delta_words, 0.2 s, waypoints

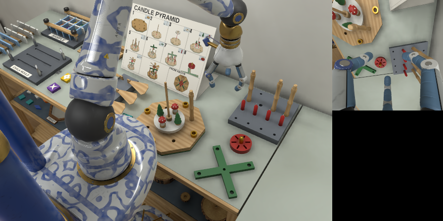R 149 668 758, 0 100 2, 97 0 24, 76, tips 0 -46 147, 39 23 147, -40 23 147. Base. Camera 879, -6 72 69, 100 8 0

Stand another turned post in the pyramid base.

R right 55 down 3 tipaway 1 ccw 2 tipright 1 open 1t500500500i501500500m500501500
